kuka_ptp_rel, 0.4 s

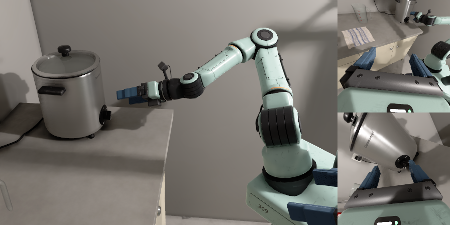R joints -34 -58 -67 138 25 -47 138, 204 -602 131, 62 -73 -28, -70 -36 -62, 80. L joints -3 -14 -4 119 47 69 77, 277 82 272, 16 -88 -44, -99 -17 -1, 94. Torso joints 324. Camera 715 254 692, -53 -66 -53, -77 63 -1

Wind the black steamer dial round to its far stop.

R: PTP_REL {A1 0.12, A2 0.08, A3 0.25, A4 0.17, A5 0.19, A6 -0.12, A7 0.02}
L: PTP_REL {A1 0.02, A2 -0.02, A3 -0.06, A4 0.01, A5 0.00, A6 0.07, A7 -0.05}
